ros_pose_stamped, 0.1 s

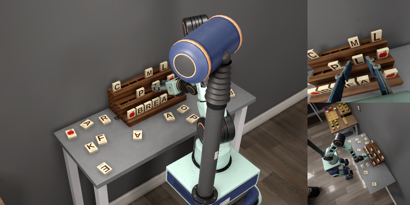R 569 -166 113, 86 2 -51, 2 -100 -1, 53. Base. Camera -667 789 1245, 63 -47 -62, -59 -80 0
pose: {position: {x: 0.5686, y: -0.1661, z: 0.1129}, orientation: {x: -0.868, y: -0.005, z: -0.497, w: 0.008}}
gripper: {position: 0.0527}
base: {forward: 0.0000, left: 0.0000, turn_left: 0.000}

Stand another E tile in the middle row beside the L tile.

pose: {position: {x: 0.5326, y: -0.1791, z: 0.1253}, orientation: {x: -0.880, y: 0.015, z: -0.474, w: 0.002}}
base: {forward: 0.0000, left: -0.0002, turn_left: 0.000}
